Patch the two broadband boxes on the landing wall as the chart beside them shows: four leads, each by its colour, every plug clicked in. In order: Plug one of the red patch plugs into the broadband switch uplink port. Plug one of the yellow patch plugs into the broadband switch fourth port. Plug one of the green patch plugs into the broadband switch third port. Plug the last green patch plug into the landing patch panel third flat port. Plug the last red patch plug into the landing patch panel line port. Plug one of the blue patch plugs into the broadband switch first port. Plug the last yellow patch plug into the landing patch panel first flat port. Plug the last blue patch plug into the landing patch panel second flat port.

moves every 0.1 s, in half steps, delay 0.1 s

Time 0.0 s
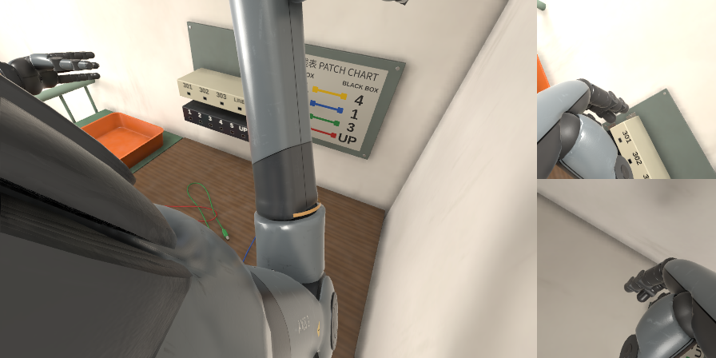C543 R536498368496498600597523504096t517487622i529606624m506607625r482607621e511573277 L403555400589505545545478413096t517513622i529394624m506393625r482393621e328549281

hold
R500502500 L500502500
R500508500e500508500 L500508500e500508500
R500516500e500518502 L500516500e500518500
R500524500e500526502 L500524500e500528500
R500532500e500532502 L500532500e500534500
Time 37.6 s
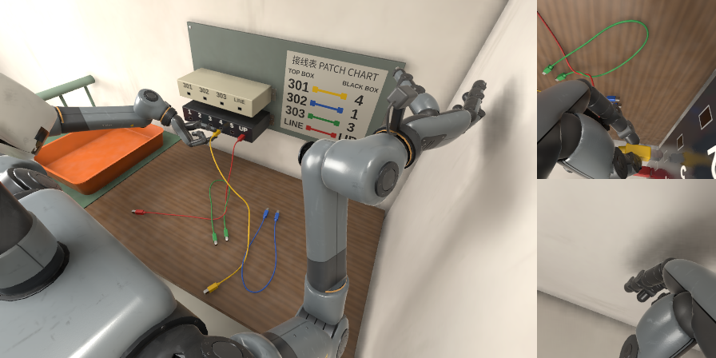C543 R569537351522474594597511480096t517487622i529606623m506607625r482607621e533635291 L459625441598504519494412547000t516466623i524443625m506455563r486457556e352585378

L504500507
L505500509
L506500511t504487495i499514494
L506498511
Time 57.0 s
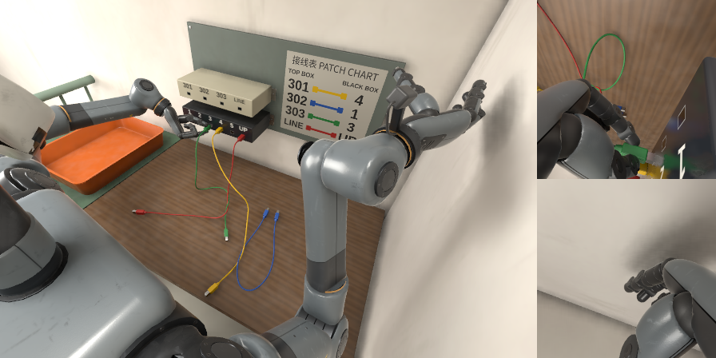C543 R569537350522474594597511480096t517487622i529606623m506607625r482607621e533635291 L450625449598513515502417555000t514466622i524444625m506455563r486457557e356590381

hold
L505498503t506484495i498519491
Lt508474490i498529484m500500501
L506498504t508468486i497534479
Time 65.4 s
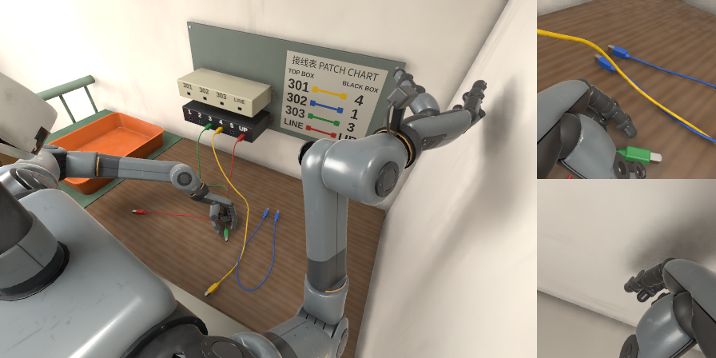C543 R569537351522474594597511480096t517487622i529606623m506607625r482607621e533635291 L474679379516578440419476446014t517475624i525432625m506456575r487460567e362612379

L500512500
hold
hold
hold
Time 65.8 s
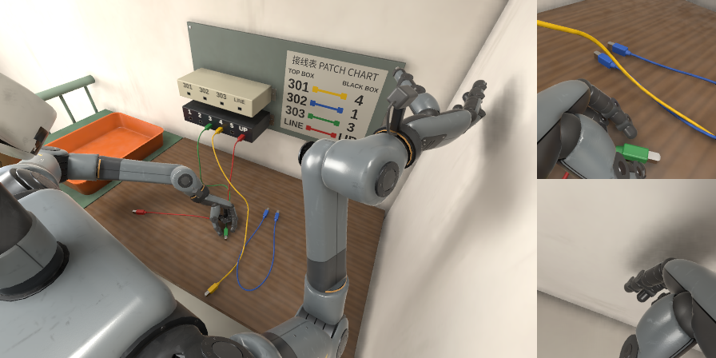C543 R569537350522474594597511480096t517487622i529606623m506607625r482607621e533635291 L474679379517579440419477446014t517475624i525433625m506456575r487460567e362613379

Li500499500
Lt500497500i500503500
L497502503t500495500i499506500
L496500506t500495500
Lt500495500i499506500
Lt500495500i499506500
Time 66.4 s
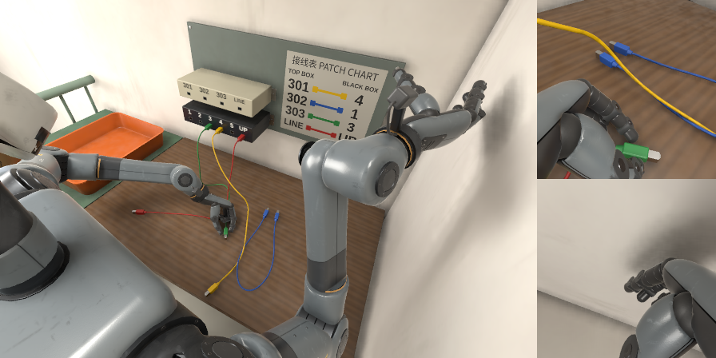C543 R569537351522474594597511480096t517487622i529606623m506607625r482607621e533635291 L473680380517579440419476446004t517469624i525440625m506456575r487460567e362613379

Lt500495500i499506500
Lt500499500
Lt500493498i499509497m500500499r500500499
Lt502486496i499514495m500500497r500500497
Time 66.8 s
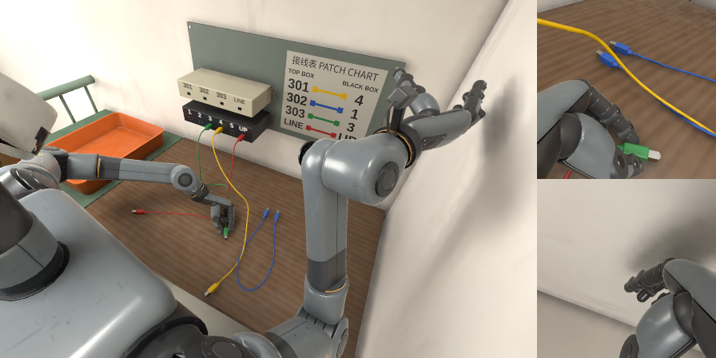C543 R569537351522474594597511480096t517487622i529606623m506607625r482607621e533635291 L473679380517579440419476446001t516468624i524443626m506456574r487460566e362613379

Lt502482495i499517493
Lm500500497r500500497
Lm500500497r500500497
Lm500500497r500500497
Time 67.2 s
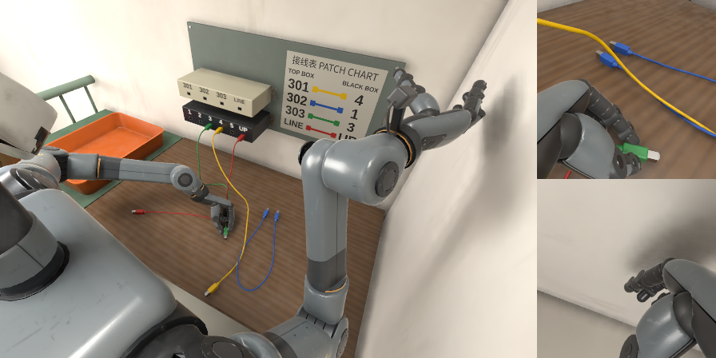C543 R569537350522474594597511480096t517487622i529606623m506607625r482607621e533635291 L473679380516579440419476446000t515466624i524444625m506456571r487460562e362613379

Lm500500497r500500497
hold
Lm500500497r500499497
hold
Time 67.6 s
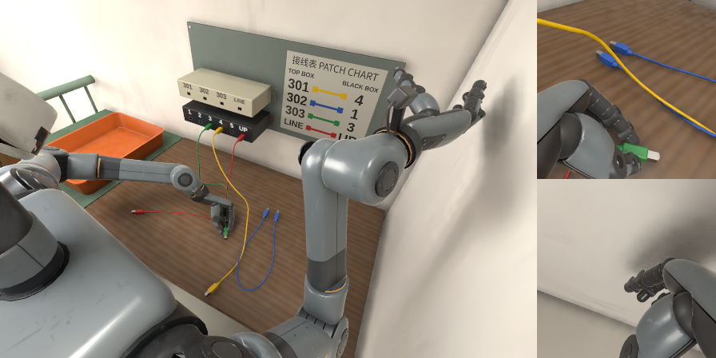C543 R569537350522474594597511480096t517487622i529606623m506607625r482607621e533635291 L473679380516579440419476446000t515466624i524444625m506456566r487459558e362613379

Lm500500497r500499498
hold
L500492500
L500482500m500499499r500499499
L499466503498498501500
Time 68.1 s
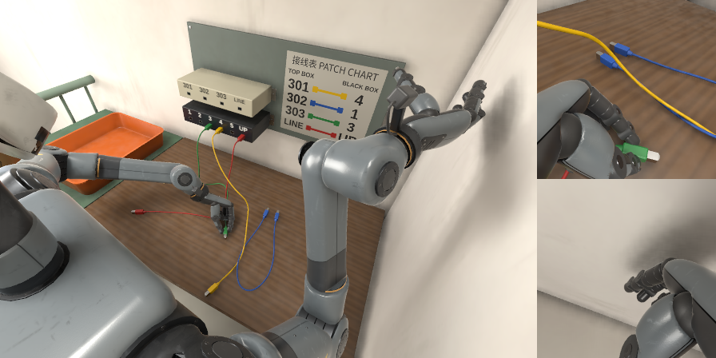C543 R569537351522474594597511480096t517487622i529606623m506607625r482607621e533635291 L473678380517579440419476446000t515466624i524444625m506456564r487458557e361612380

L498450507494494500500
L498436518486488503500
L496430531478480503500
L493428542470470504500
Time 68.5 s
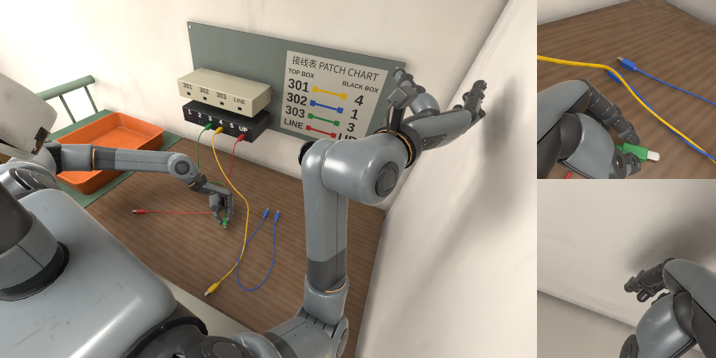C543 R569537350522474594597511480096t517487622i529606623m506607625r482607621e533635291 L473663385523571433427467440000t515466624i524444625m506455564r486457556e359606381

L491430549461464505500
L489430554458462506500
L488432553458460506500
L488436551458458506500
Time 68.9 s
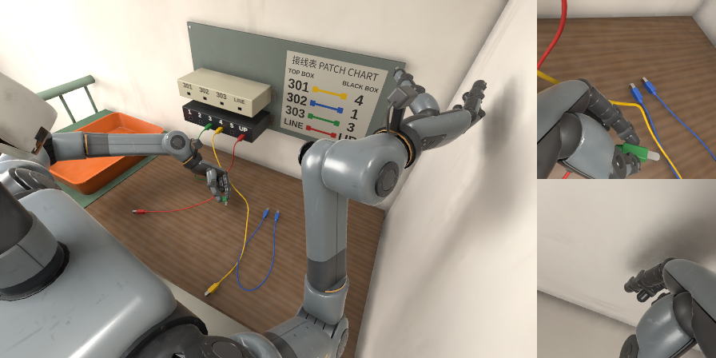C543 R569537351522474594597511480096t517487622i529606623m506607625r482607621e533635291 L471647396542550424449444435000t515466624i524444625m506455564r486457556e357600381

L486438547456458506500
L483440544456460506500e489464498
L482442540458460506500
L481444536458458506500
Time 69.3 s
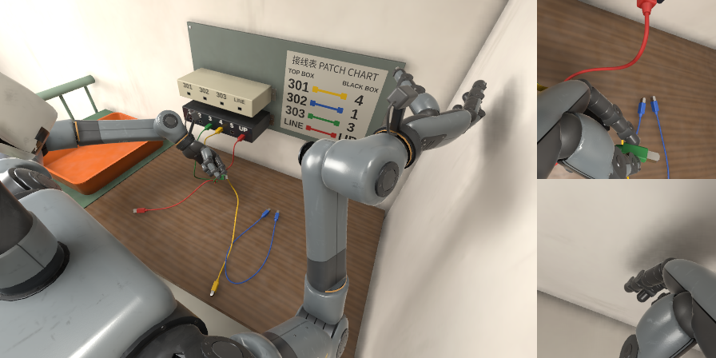C543 R569537351522474594597511480096t517487622i529606623m506607625r482607621e533635291 L468633405564528428472422444000t514466624i524444625m506455564r486457556e355592380

L481446532458458506500
L480448528456460506500
L479448526455460505500
L477450525457458504500
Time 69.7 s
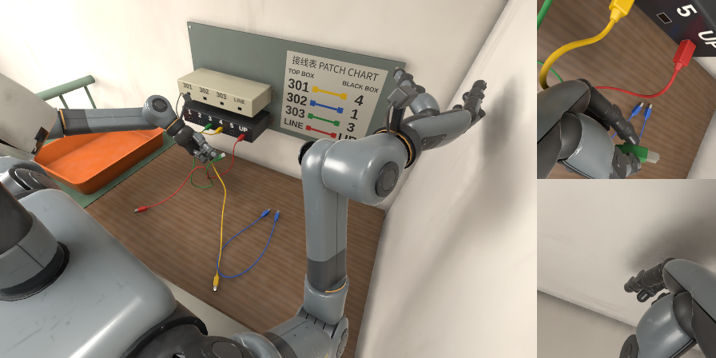C543 R569537351522474594597511480096t517487622i529606623m506607625r482607621e533635291 L465621412583511445490406467000t514466624i524444625m506455564r486457556e351584377

L477454520458460506500
L476454517458460506500
L475458513458460506500
L476460510458460506500
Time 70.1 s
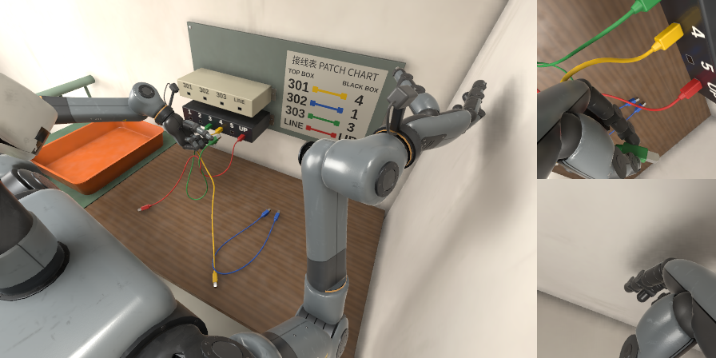C543 R569537351522474594597511480096t517487622i529606623m506607625r482607621e533635291 L460612416595502468501400494000t514466624i524444625m506455564r486457556e347572372

L475460508458460506500
L473462507458460506500
L475464508458460506500
L487470517461462505500
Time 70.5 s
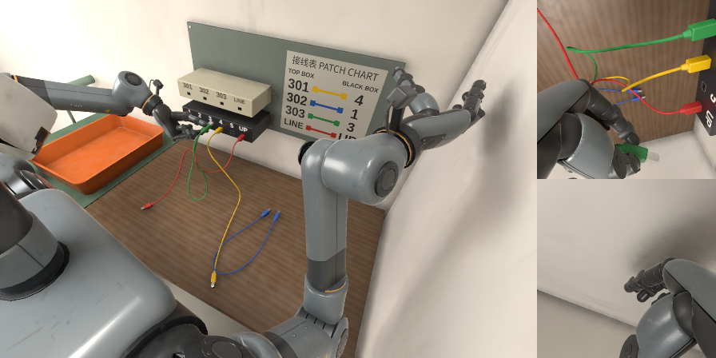C543 R569537350522474594597511480096t517487622i529606623m506607625r482607621e533635291 L455603420600503502502405530000t514466624i524444625m506455564r486457556e349554363

L499474528466468505500
L508484537472476503500e494544525
L512492542480482503500e483596544
L510496537487488500500e486602541
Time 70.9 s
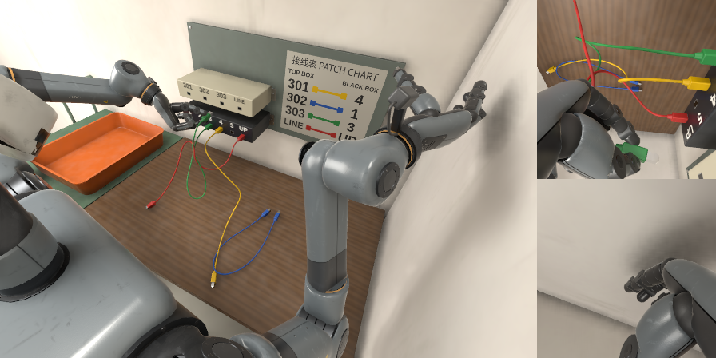C543 R569537350522474594597511480096t517487622i529606623m506607625r482607621e533635291 L456600427598507517499411546000t514466624i524444625m506455564r486457556e348562368

L509498527494492500500e497572528
L508498510498496501500e501538515
Le502514506
hold
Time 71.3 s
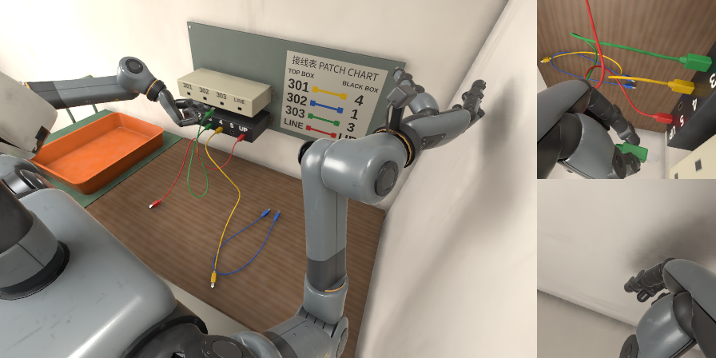C543 R569537350522474594597511480096t517487622i529606623m506607625r482607621e533635291 L458600431598508521497413549000t514466624i524444625m506455564r486457556e347572372

L500500500
hold
hold
hold
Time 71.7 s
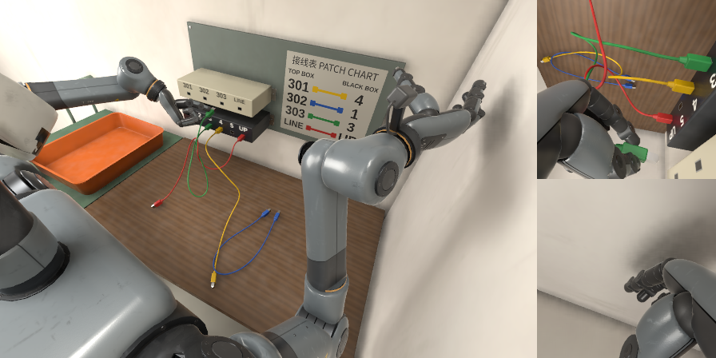C543 R569537351522474594597511480096t517487622i529606623m506607625r482607621e533635291 L458600431598508521497413549000t514466624i524444625m506455564r486457556e347573372

hold
hold
hold
hold
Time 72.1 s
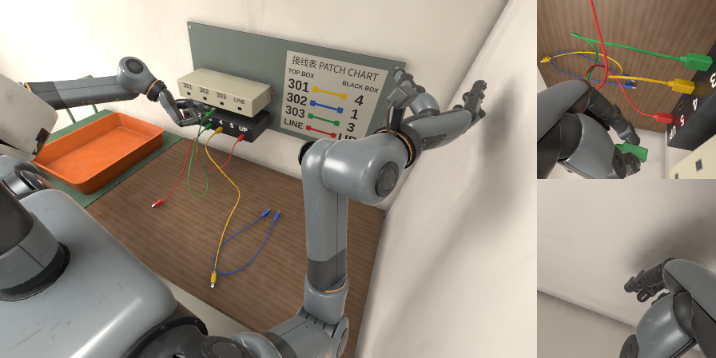C543 R569537351522474594597511480096t517487622i529606623m506607625r482607621e533635291 L458600431598508521497413549000t514466624i524444625m506455564r486457556e347573372

hold
L501498508496500499500
L506498519491500499500
L513500532484502497500
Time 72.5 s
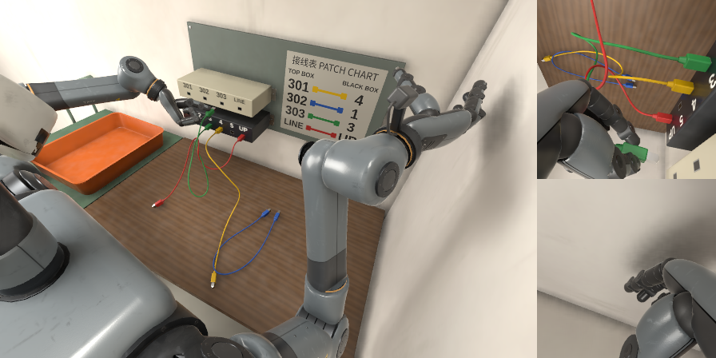C543 R569537350522474594597511480096t517487622i529606623m506607625r482607621e533635291 L458600433598508520497414551000t514466624i524444625m506455564r486457556e349576374

L515500537480502496500
L515500531484502497500
L511498521489500499500
L505498509
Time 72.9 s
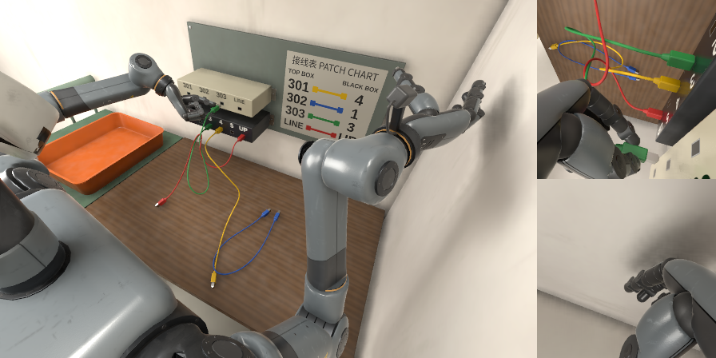C543 R569537351522474594597511480096t517487622i529606623m506607625r482607621e533635291 L461600439598509518496421561000t514466624i524444625m506455564r486457556e355585381

hold
hold
hold
hold
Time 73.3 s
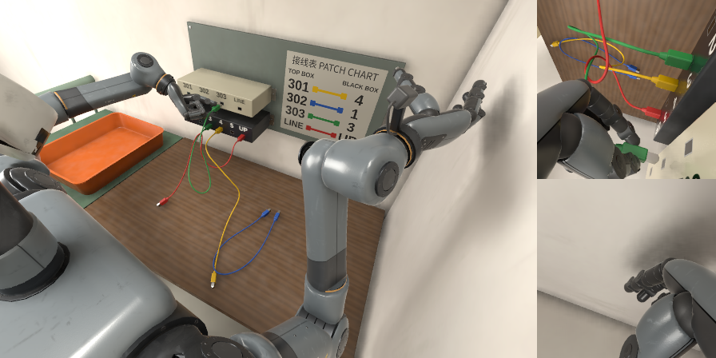C543 R569537351522474594597511480096t517487622i529606623m506607625r482607621e533635291 L461600440598509518496421562000t514466624i524444625m506455564r486457556e356585381

hold
hold
L501498502
L503498503501500497500
L505500503
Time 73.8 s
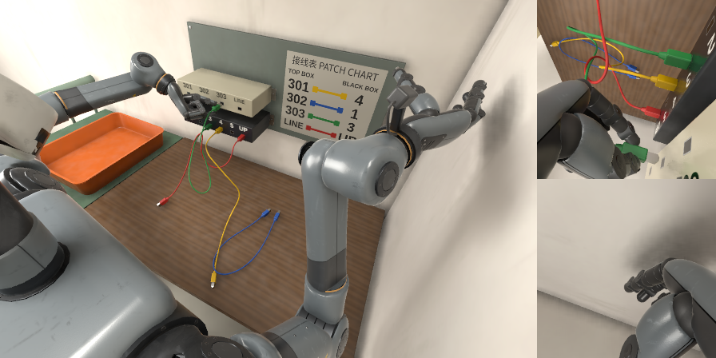C543 R569537351522474594597511480096t517487622i529606623m506607625r482607621e533635291 L462600440598508518495421561000t514466624i524444625m506455564r486457556e356585382

L504500505502500499500
L504498507
L505498509
L505500509
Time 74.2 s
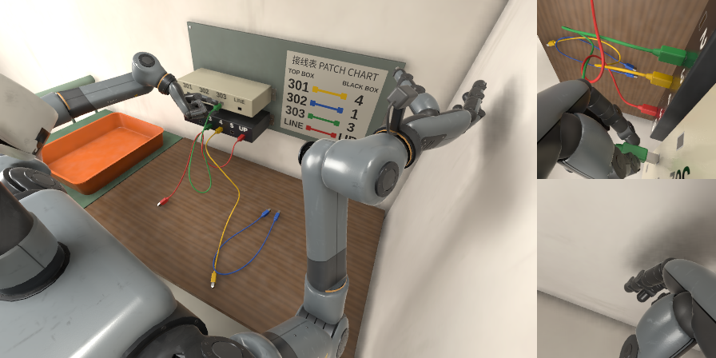C543 R569537350522474594597511480096t517487622i529606623m506607625r482607621e533635291 L463600441598508518495421561000t514466624i524444625m506455564r486457556e357586383

L505500509
R500500500 L506500511
L506500511
hold
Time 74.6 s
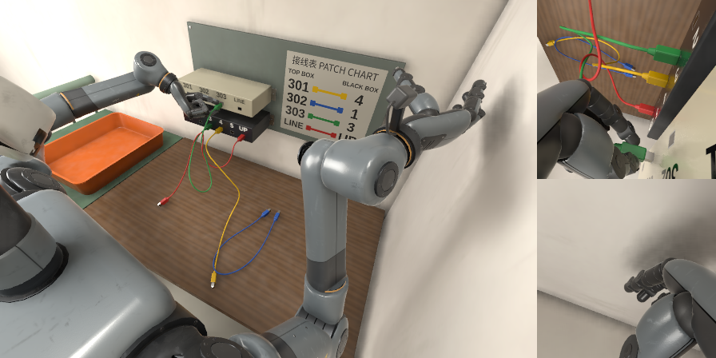C543 R569537350522474594597511480096t517487622i529606623m506607625r482607621e533635291 L463600443598508518496421561000t513465623i524443625m506455564r486457556e359587384

hold
hold
hold
L506500504t507481494i498521491
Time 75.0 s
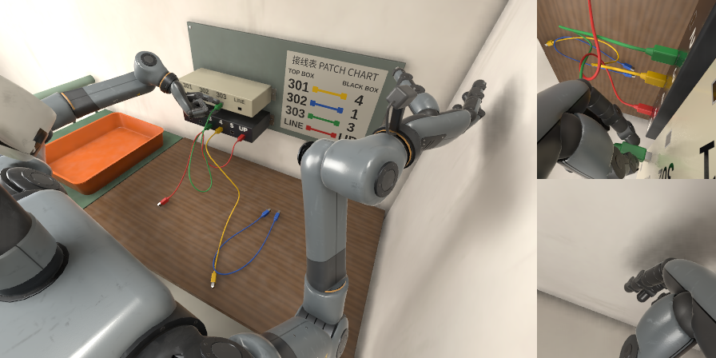C543 R569537350522474594597511480096t517487622i529606623m506607625r482607621e533635291 L463600443598508518496421561000t513465623i524443625m506455564r486457556e359587384

Lt508471487i497531483m500500501r500500501
L506500504t509466483i497536478
L506502506t510466483i497537478m500500499
L506500506i497537477m500500499r500500499
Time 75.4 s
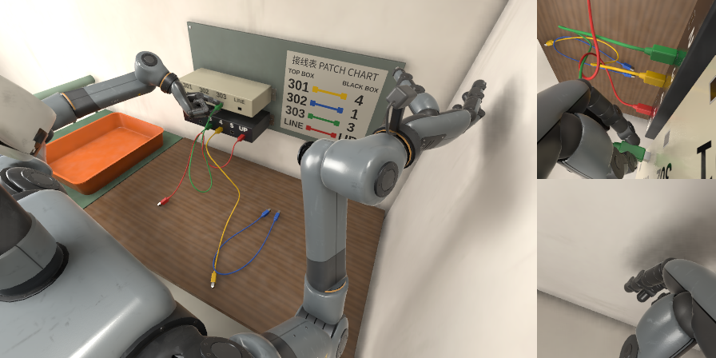C543 R569537350522474594597511480096t517487622i529606623m506607625r482607621e533635291 L463600443598508518496421561000t511462622i524444625m506455564r486457557e359587384

L509498508
hold
hold
hold
Lt518470485
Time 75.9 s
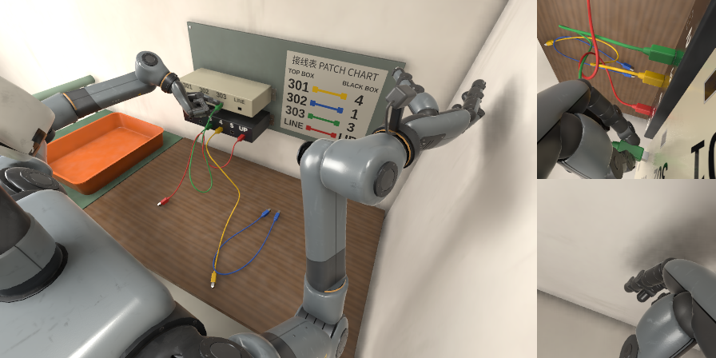C543 R569537350522474594597511480096t517487622i529606623m506607625r482607621e533635291 L464600444598508518496421561000t511461622i524444625m506455563r486457556e360587384

hold
hold
Lt516468484
hold
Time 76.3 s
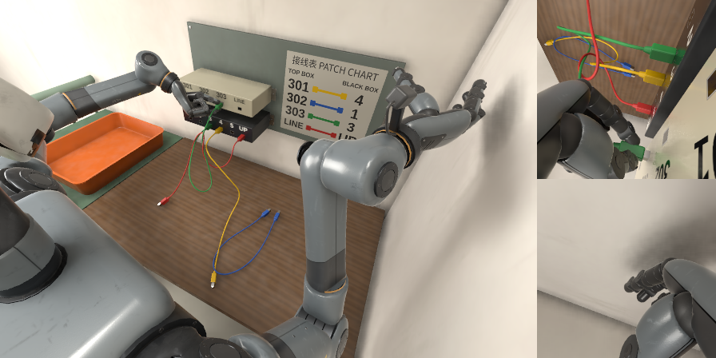C543 R569537350522474594597511480096t517487622i529606623m506607625r482607621e533635291 L464600443598508518496421561000t513463623i524444625m506455563r486457556e360587384

hold
hold
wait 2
L510504509
L511506513
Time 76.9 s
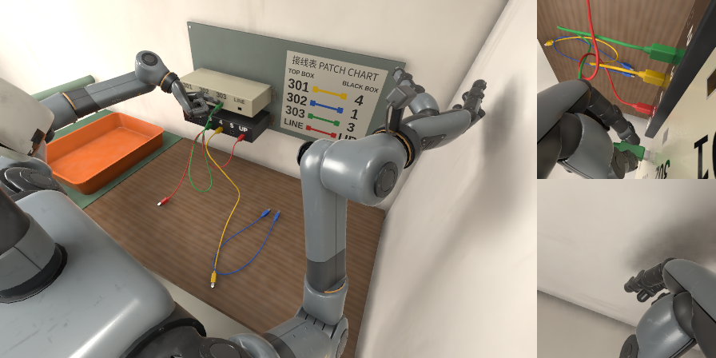C543 R569537350522474594597511480096t517487622i529606623m506607625r482607621e533635291 L464600443598508518496420560000t513463623i524444625m506455563r486457556e360587384

L512506517
L515506520
L516506522
L518506523
